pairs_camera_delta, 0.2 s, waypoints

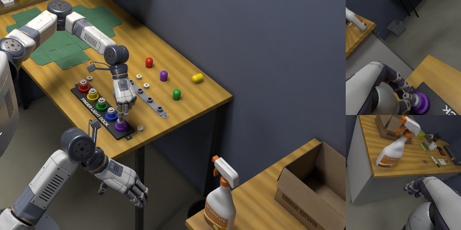R -137 216 1348, -5 73 69, 99 12 -5, 96, tips 15 -12 123, 21 106 124, 4 106 125, -13 107 122, -28 104 102. L -199 -7 1892, -7 75 66, -36 -63 68, 5, tips 15 -36 124, 24 -57 126, 6 -55 124, -10 -43 56, -22 -42 51. Base. Camera 1393, 5 -73 -69

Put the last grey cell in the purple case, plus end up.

R: position x=+0 y=+0 z=+0 | L: position x=+0 y=+16 z=+15 rotation rx=+0.1 ry=-0.1 rz=+0.1 grip=-5 thumb thumb_x=+2 thumb_y=-11 thumb_z=-3 index index_x=-2 index_y=+8 index_z=-3 middle middle_x=+0 middle_y=+4 middle_z=-2 ring ring_x=+0 ring_y=+1 ring_z=+0 little little_x=+1 little_y=+1 little_z=+1 | base forward=+0 left=+0 turn_left=+0.0
